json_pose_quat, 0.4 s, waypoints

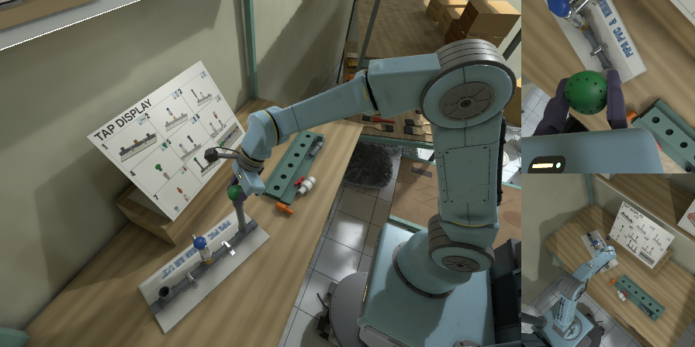R 597 140 228, 34 43 -83, 78 -62 0, 42. Camera 337 430 723, 33 -56 -76, -88 -47 -4
{"arm": {"position": [0.597, 0.140, 0.228], "rotation": [0.125, -0.862, -0.418, -0.260], "gripper": 0.042}}

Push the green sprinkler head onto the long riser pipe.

{"arm": {"position": [0.597, 0.140, 0.219], "gripper": 0.032}}
